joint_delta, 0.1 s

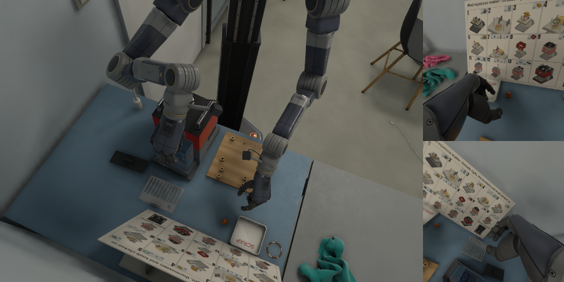R joints 42 57 -64 107 29 -105 57, 506 -211 344, -6 2 -100, 93 -37 -6, 15, tips 15 31 125, 23 61 126, 6 61 125, -10 40 66, -21 39 59. L joints 18 21 -50 72 6 -40 57, 561 13 105, 11 -48 -87, -98 -22 0, 21, tips 15 -22 125, 15 -74 126, 6 -43 74, -10 -40 66, -21 -39 60. Torso joints 728. Base. Camera 856 -119 1068, -48 1 -88, -4 100 4

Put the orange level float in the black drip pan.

R447545529464501502503499t500499499i500500500m500500500r500500500l500500500 L391520550414377554705494t500499499i500504499m500500500r500499499l500500500 B500500500
